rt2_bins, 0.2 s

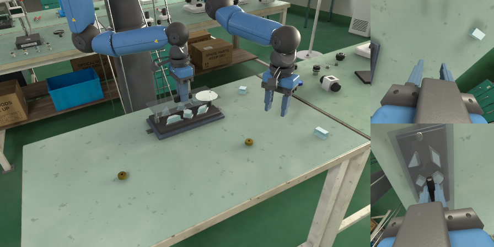R 304 -25 108, 1 0 -100, 98 -19 1, 15. L 580 141 108, 0 0 -100, 98 19 0, 44. Base. Camera 1024 -517 596, -68 46 -57, 60 79 -7

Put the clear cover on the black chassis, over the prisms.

0 123 131 124 128 128 127 229 128 128 128 128 128 128 136 128 128 128
